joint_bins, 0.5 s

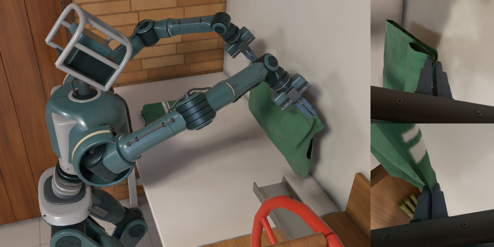R joints 128 19 -125 61 -94 73 -43, 685 -257 1157, 62 -40 -67, 74 1 67, 3. L joints 119 24 -101 63 86 -71 -49, 682 168 1154, 66 1 -75, 75 0 66, 4. Torso joints 325. Base. Camera -5 -1207 1863, 24 80 -56, 96 -29 -1

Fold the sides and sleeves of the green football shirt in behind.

133 155 129 194 106 134 169 12 127 157 122 194 111 130 169 13 128 128 128 128
